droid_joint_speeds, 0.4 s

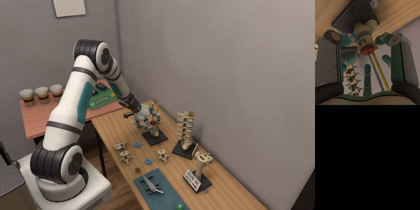R joints -29 45 104 -78 24 116, 658 211 132, 55 -16 -82, 79 -22 57, 77, tips 0 -47 147, 38 -12 147, 28 38 147, -27 38 146, -38 -12 147. Torso joints 733. Base. Camera -75 -541 963, 60 57 -56, 70 -72 1

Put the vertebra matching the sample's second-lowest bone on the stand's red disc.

[-0.19, -0.21, 0.31, 0.07, 0.10, -0.36, 0.51, 0.000, 0.000, 0.000, 0.000, 0.000, 0.000, 0.000, 0.000, 0.000, 0.000, 0.000, 0.000, 0.000, 0.000, 0.000, 0.000, 0.000, 0.000, 0.000]
